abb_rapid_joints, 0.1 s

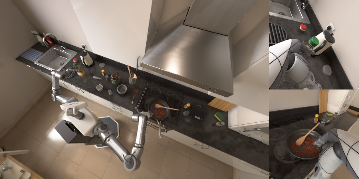R joints 63 114 -51 122 -101 65 -86, 502 -436 222, 30 25 -92, 65 -76 0, 104, tips 9 -10 133, 25 108 136, 7 112 135, -11 113 132. L joints -19 59 70 122 -113 88 -72, 401 594 270, 89 -30 -35, -15 -91 39, 104, tips 9 10 133, 25 -112 135, 6 -113 135, -11 -113 131. Torso joints 697. Base. Camera 185 -504 1338, 37 27 -89, 62 -78 2
T_ROB_R: MoveAbsJ [63.1,114.2,-51.3,122.3,-100.9,64.6,-86.5], vmax, fine, tool0;
T_ROB_R: g_MoveTo 103.7;
T_ROB_R: Set_thumb [8.8,-10.0,132.8];
T_ROB_R: Set_index [24.7,108.1,136.1];
T_ROB_R: Set_middle [6.7,112.4,134.9];
T_ROB_R: Set_ring [-10.9,113.1,131.5];
T_ROB_L: MoveAbsJ [-19.2,59.0,70.1,121.6,-113.1,87.6,-71.7], vmax, fine, tool0;
T_ROB_L: g_MoveTo 103.7;
T_ROB_L: Set_thumb [8.8,9.9,133.1];
T_ROB_L: Set_index [24.9,-112.5,134.8];
T_ROB_L: Set_middle [6.5,-112.6,135.3];
T_ROB_L: Set_ring [-11.4,-113.3,131.3];
Set_torso [697.2];
Set_base [0.0,0.0,0.0];

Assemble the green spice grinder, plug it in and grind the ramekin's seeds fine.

T_ROB_R: MoveAbsJ [63.1,114.3,-51.3,122.4,-100.8,64.5,-86.5], vmax, fine, tool0;
T_ROB_R: Set_thumb [9.1,-10.4,133.6];
T_ROB_R: Set_index [24.9,112.0,135.3];
T_ROB_R: Set_middle [6.7,112.5,134.9];
T_ROB_R: Set_ring [-10.9,112.8,131.4];
T_ROB_L: MoveAbsJ [-11.2,62.4,58.6,118.8,-113.9,84.7,-72.1], vmax, fine, tool0;
